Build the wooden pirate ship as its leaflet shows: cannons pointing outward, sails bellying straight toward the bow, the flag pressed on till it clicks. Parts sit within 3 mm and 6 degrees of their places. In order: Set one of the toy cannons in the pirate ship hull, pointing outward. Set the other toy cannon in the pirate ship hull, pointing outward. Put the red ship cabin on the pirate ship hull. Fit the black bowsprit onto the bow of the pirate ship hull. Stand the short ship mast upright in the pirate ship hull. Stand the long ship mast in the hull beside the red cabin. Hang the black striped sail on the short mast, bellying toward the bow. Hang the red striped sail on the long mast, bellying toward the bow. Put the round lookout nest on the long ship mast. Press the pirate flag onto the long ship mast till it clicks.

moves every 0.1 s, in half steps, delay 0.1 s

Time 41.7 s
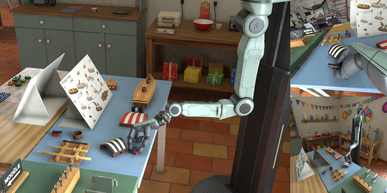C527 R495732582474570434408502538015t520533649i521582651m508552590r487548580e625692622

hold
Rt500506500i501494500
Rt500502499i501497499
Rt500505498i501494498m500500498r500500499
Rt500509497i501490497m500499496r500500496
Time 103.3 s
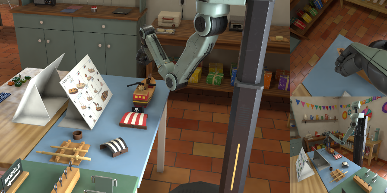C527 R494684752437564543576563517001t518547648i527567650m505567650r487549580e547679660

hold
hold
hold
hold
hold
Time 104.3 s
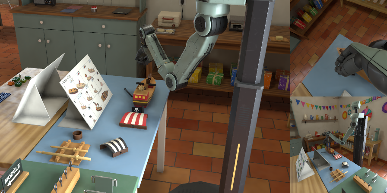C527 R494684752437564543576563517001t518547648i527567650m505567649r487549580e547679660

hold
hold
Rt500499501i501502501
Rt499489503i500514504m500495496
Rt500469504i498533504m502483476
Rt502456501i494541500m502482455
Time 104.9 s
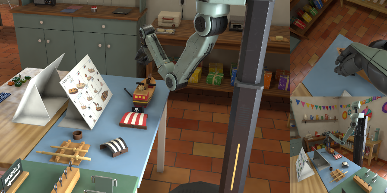C527 R494684752437564543576563517011t517540650i527577653m505563646r487549580e547679660

Rt502455497i494541495m502493450
Rt502469495i495526495m501501470
hold
Rt500494498i499503499m500502496
hold
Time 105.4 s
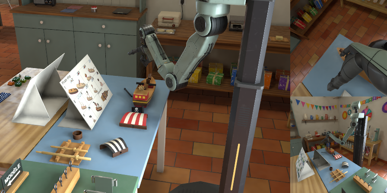C527 R494684752437564543576563517080t520488648i520624649m508551592r487549580e547679660

hold
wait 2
R492502502499492498500t500507501i500499500
R485504505498484494500t500510501i499495501
R476508505497474490500t500512501i500493501
R468510506496464489500t500511500i500491501
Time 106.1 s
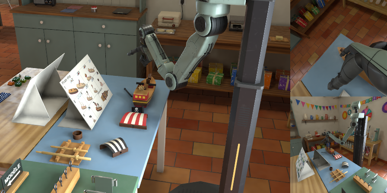C527 R493684752435566539576562521075t520493648i520622649m508553590r487549580e546678661

R464512505496454487500t500511500i500490500
R459514504495448485500t500510500i500490500
R461514502495444485500t500509496i500490500
R462512499496442487500t501510489i500490496
R466512498498442488500t502511483i500489490
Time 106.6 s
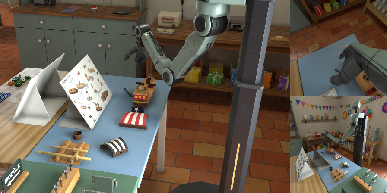C527 R482688752435576506567553552050t520511648i520606650m508553590r487549580e542673667

R470512497499444490500t501506487i501490485
R474510496499444490500t501506491i502491485
R477510493500442492500t501507496i502492491
R479510492500442494500t501510498i502491497
R481510491502442493500t500509499i501490499
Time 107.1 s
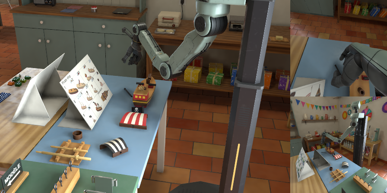C527 R474692749450582472535549580027t522524629i522588631m508553590r487549580e539668674

R483508493503442495500t500505500i501495500
R486508490501442497500t500503500i501495500
R491508490504442499500t500504500i500496500
R493510490504442501500t500500499i500494498m500500499r500500499
R495508491505442503500t500497500i500499500m501500500r500499500
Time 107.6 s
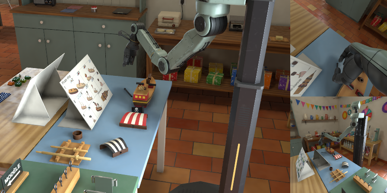C527 R471695746476584452488547588012t522534629i523578631m508553590r487549580e537663679

R499508490507442502500t500499500i500499500m500500501
R501510491508442504500t500502500i500498500m500500501r499500500
R501512491508442506500t501509497i502491497m500500497r500501497
R503514491509442508500t500502500i500501500m500500499r500501500
R505516490509444508500t500500501m500500501r500500501
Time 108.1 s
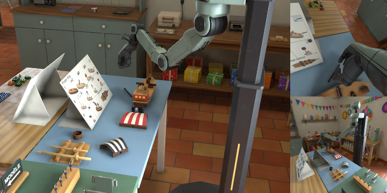C527 R472698743502587451441540570007t522536628i524573629m508552589r486548579e536660682

R508516491509444510500
R510518491510444512500
R513522488512444513500
R513526488513444515500
R513528488514446517500
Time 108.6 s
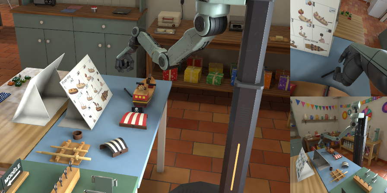C527 R475703741517593466409528531009t522536629i524576630m508552590r486548580e538660683

R512530490514446519500
R508532491516448518500
R506534492517450520500
R506538492517454520500
R505540494514458519500
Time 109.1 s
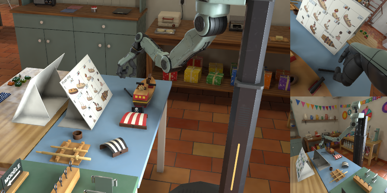C527 R477712739512599488402510484009t522536629i524576630m508552590r486548580e541663681

R503542497513466515500
R501544497510476512500
R501538497506486506500
R499528498503494503500
R499514498
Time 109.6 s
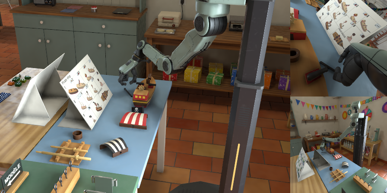C527 R477723739500600501410501457009t522536629i524576630m508552590r486548580e543664680

hold
hold
R502500499
hold
R500500500
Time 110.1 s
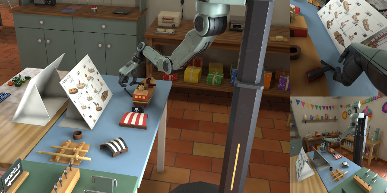C527 R478725739500600501410500457009t522536629i524576630m508552590r486548580e543665680

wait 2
R501512502
R499526503
R499530503
R499530503501502502500
R501526502
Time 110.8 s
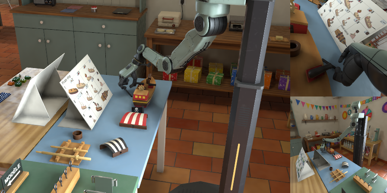C527 R477730739500600501410500457009t522536629i524576630m508552590r486548580e542664681

R500522500500500500500
R500516500
R500514500
R500510500
R499504503
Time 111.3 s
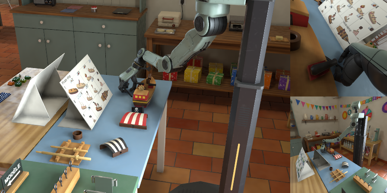C527 R477736739500600500410500457009t522536629i524576630m508552590r486548580e542663682

R500502500
hold
hold
hold
R500502500
hold
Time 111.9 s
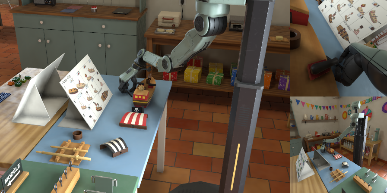C527 R477737740500600501410500457009t522536629i524576630m508552590r486548580e542662682

R500502500
R500504500
R500504500
R500502500
R500504500
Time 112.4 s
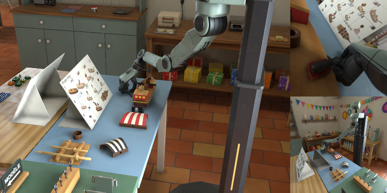C527 R477738740500600501410500457009t522536629i524576630m508552590r486548580e542662683

hold
R499504498
R499506498
hold
R500500500i500500501
hold
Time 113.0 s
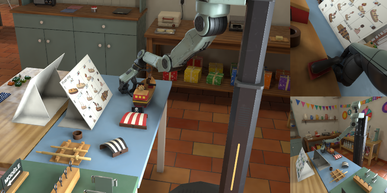C527 R477738740500600501410500457009t522536629i524576630m508552590r486548580e542662683

hold
Ri499501501
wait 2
Rt500502500i500498501
Rt500505500i501495501
Ri501495500
Ri501495500
Rt500502500i500495500
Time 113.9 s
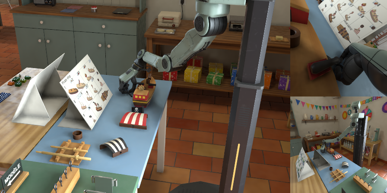C527 R477738740500600501410500457003t522540629i524572631m508552590r486548580e542662683

Rt500502500i500495501
Rt500503500i500495501
Rt500500499i500500499m500500499
Rt500503498i500498498m500500497r500500497
Rm500499496r500500496
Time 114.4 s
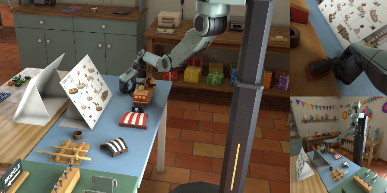C527 R477738740500600501410500457000t522542629i525567631m508552590r486548580e542662683

R500502500t500504498i500497499m500500496
Rm500500496r500500497
Rm500500496r500500497
Rm500500496r500500497
Rm500500496r500501497
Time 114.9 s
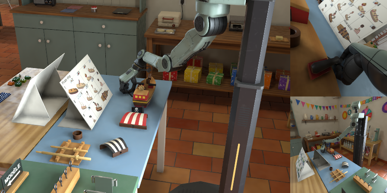C527 R477738740500600501410500457000t522543628i525567630m508552583r486549574e542662683

hold
Rm500501497r500501497
hold
hold
R499504498
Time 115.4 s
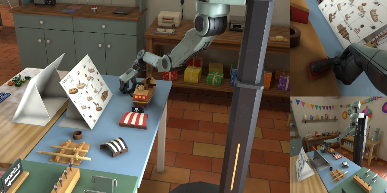C527 R477738740500600501410500457000t522543628i525567630m508553578r486550570e542662683

hold
R502502499
hold
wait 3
R499498498
R499492498
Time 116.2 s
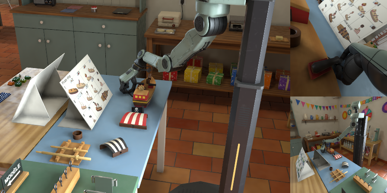C527 R477738740500600501410500457000t522543628i525567630m508553578r486550570e542662683

R500488500
R500488500t501503500i501496499r500501500
R500488500
R500488500
hold
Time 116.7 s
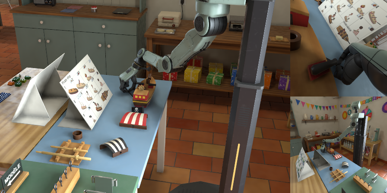C527 R477735739500600501410500457000t522543629i525566631m508553578r486551569e542663682

R500498500
hold
hold
R500492500
R500480500
R498464501
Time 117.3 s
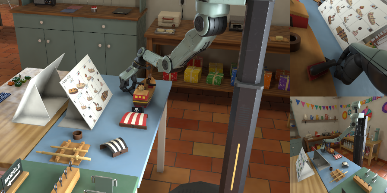C527 R477734740500600501410500457000t522543629i525566631m508553578r486551570e542663682

R495448497498502501500
R477430486492508500500i501496497
R454418474484514503500
R436418461478518503500
R426422452473520502500
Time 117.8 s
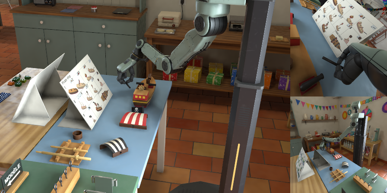C527 R472718737498600495407497463000t523543629i525566631m508553578r486551570e541664680

R425422446469520501500
R428422443467520502500
R431422440469518501500
R434422437468516499500
R436422436466516498500
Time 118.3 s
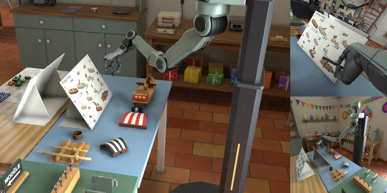C527 R452696720495595469402489483000t523543629i526566631m508553578r486551570e533661679

R440424435466514498500
R445422431465512496500
R449420428465512494500
R450422425466512492500
R451424423465510490500
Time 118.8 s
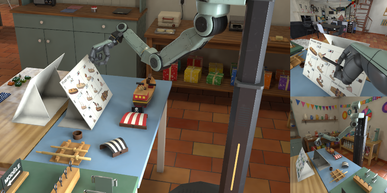C527 R436673700493581442400490499000t523543629i526566631m508553578r486551570e525657676

R451426421463510488500
R452430419464510486500
R450436413465510481500
R447442410466512479500
R442450407468514476500
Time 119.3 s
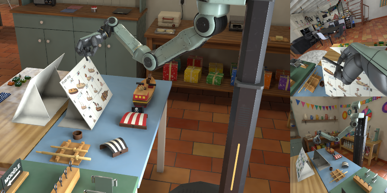C527 R423652676496558419401506510000t523543629i526566631m508553578r486551570e516654671

R441458405468514472500
R439470404470516470500
R434480401472518469500
R431492400476520470500
R430502400482522470500
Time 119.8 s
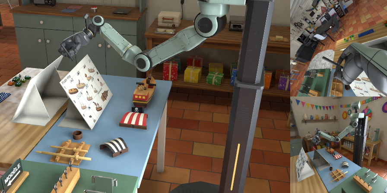C527 R406641649496534406409537518000t523543629i526566631m508553578r486551570e505651660

R430516402486526469500
R433526404489526470500
R435538405492528473500
R436546407497528476500
R440558408504530478500
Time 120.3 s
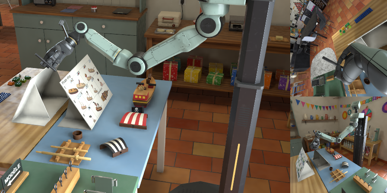C527 R386645622482524405429564529000t523543629i526566631m508553578r486551570e497650644

R447562410509530481500
R453570410511528482500
R462572409512528486500
R471574406517526488500
R483576405520524490500
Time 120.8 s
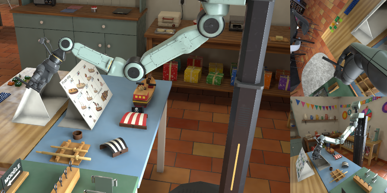C527 R372663596464534413452573549000t523543629i526566631m508553578r486551570e493649625

R498580404522524489500
R514584410526522488500
R533588423529518487500
R549590441532516482500
R565588472532514475500
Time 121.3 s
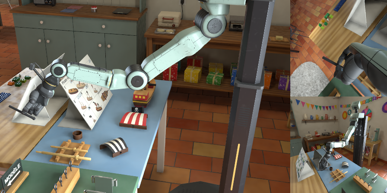C527 R372687572454556431471564571000t523543629i526566631m508553578r486551570e495651604

R578582501531512472500
R586576528527510466500
R588564542522510464500
R591558550522510462500
R593552549522510462500
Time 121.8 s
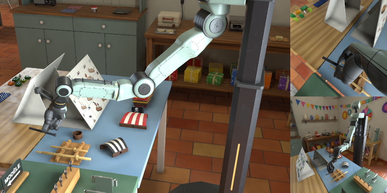C527 R394709574466582454495547588000t523543629i526566631m508553578r486551570e501657597

R588546546518510463500
R579540540517510466500
R564538532515508472500
R549534525511506480500
R532528515506504486500
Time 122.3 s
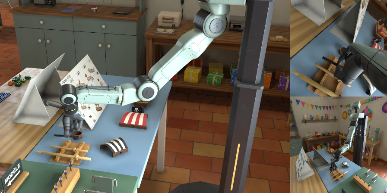C527 R417722586489595472516530594000t523543629i526566631m508553578r486551570e505661598

R517524507
R508514504
hold
R500500500
hold
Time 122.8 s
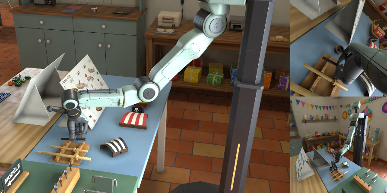C527 R422727589494597474519526595000t523543629i526566631m508553578r486551570e506662598

hold
R500506500502504499500
R503510501503508501500
R504512501501510502500
R504512501501510502500
R503514503501506502500
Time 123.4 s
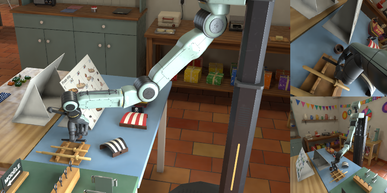C527 R423729589493597476524525594000t523543629i526566631m508553578r486551570e506661598

R503516503
R503514501500502500500
R501510502
R501506502
R503504501
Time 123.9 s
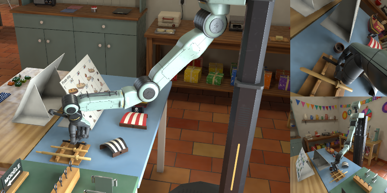C527 R423733589491597476527525593000t523543629i526566631m508553578r486551570e506662598

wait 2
Rt501502500i500498499
Rt500500501i500500501
Rt500499500i500501500
hold
Rt500498500i500502500
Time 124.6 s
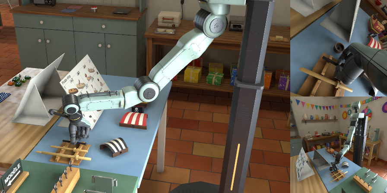C527 R423733590491597476527525593000t523543629i526566631m508553578r486551570e506662598

Ri500502500
Rt500495500i499505500m500500501
R500502500t500492502i499508500m500499506r500499505
Rt500494500i499507500m500499508r500499506
Rt500499500i499504500m500500507r500499507
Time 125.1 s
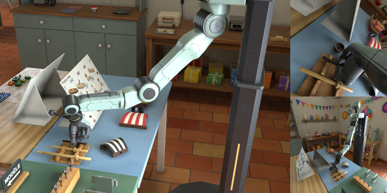C527 R423733590491597476527525593006t522537629i525572631m508553580r486550571e506662598

R500498500t500502499m500500505r500499505
Rm500500504r500499504
R501496502
R501490502
R502480506
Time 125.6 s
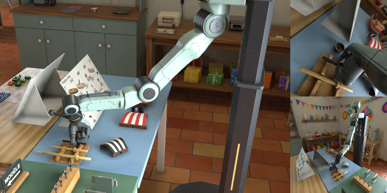C527 R423733590491597476527525593009t522536629i524576631m508552589r486549579e506662598

R503464510
R493448511
R473432508500498500500
R456428505
R442438501499498498500
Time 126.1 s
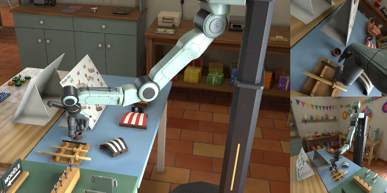C527 R421721592491597476526526593009t522536629i524576631m508552589r486548580e505661599

R443448499499498498500
R454456500500498500500
R466466500
R479476500
R489486499
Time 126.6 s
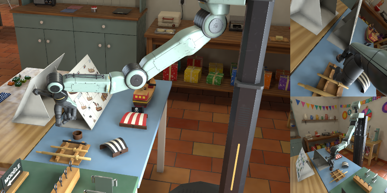C527 R408708592492597476525525593009t522536629i524576631m508552589r486548580e492645597

R496496499
R498500501500498500500
R500500500
hold
Rt500499501i499502502m499500501
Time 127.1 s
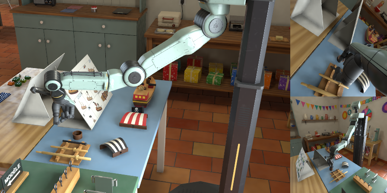C527 R406706591492597476524525594009t522536629i524576631m508552589r486548580e491642597

Rt500492510i499512512m499501513
Rt500476519i500528519m498511537
Rt498460517i505540515m498545554
Rt498462508i507533505m501571543
Ri507517499
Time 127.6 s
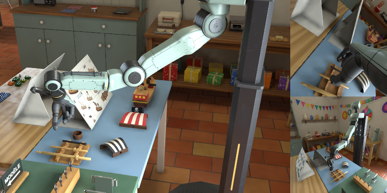C527 R406706591492597476524525594074t521504649i526614651m506580641r486548580e491642597

Rt499490498i504507498m502528501
Rm501509499
hold
hold
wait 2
R511510501t499508501i500493501m500496500
